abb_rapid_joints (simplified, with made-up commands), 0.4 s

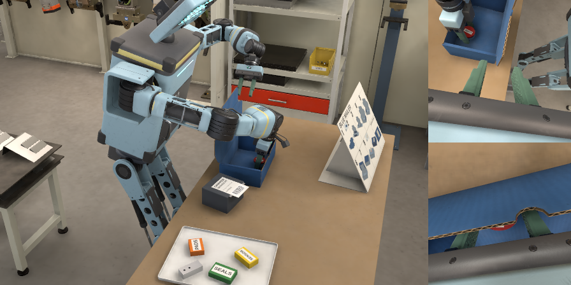R joints 95 4 -105 74 -85 76 71, 436 23 17, -18 0 -98, -2 -100 0, 62. L joints 82 82 -68 134 119 -58 -48, 315 210 225, 0 -71 -71, -100 1 -1, 40. Torso joints 488. Base. Camera 796 -1691 1148, -27 82 -51, 95 31 0
T_ROB_R: MoveAbsJ [94.9,4.1,-105.0,74.3,-84.8,75.6,70.6], v10, fine, tool0;
T_ROB_R: g_MoveTo 62.3;
T_ROB_L: MoveAbsJ [82.5,82.4,-68.4,134.4,119.0,-57.8,-47.9], v10, fine, tool0;
T_ROB_L: g_MoveTo 40.2;
Set_torso [488.5];
Set_base [0.0,0.0,0.0];

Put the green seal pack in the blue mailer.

T_ROB_R: MoveAbsJ [98.8,5.6,-102.8,78.2,-82.6,78.8,72.4], v80, fine, tool0;
T_ROB_L: MoveAbsJ [82.5,82.4,-68.4,134.5,118.9,-57.7,-47.9], v10, fine, tool0;
